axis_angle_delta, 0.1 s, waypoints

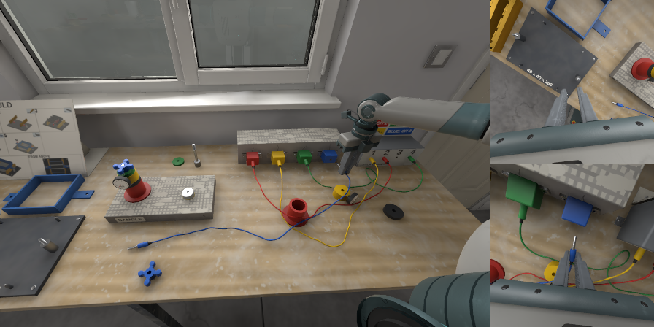R 515 -570 58, 0 0 -100, -11 -99 0, 12. L 559 430 212, 0 0 -100, 45 -89 0, 24. Base. Camera 133 -29 594, 69 -25 -68, -34 -94 0

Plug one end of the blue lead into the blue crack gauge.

right position: 2.4 0.7 -0.3; rotation: -0.03 -0.14 0.99 0.5; gripper: 0.0
left position: 0.0 0.0 0.0; rotation: -0.49 -0.50 -0.71 0.4
base: 0.0 0.0 0.0
